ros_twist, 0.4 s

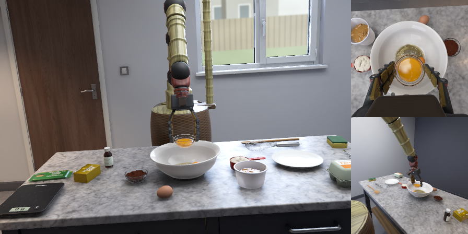R 659 1 1035, 33 0 -94, 0 -100 0, 87. Camera 1870 -33 1401, -98 0 -22, 2 100 -6

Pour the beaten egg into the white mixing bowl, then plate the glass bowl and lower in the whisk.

twist: {linear: {x: 0.007, y: 0.001, z: -0.059}, angular: {x: -0.01, y: 0.56, z: 0.00}}
gripper: {position: 0.082}
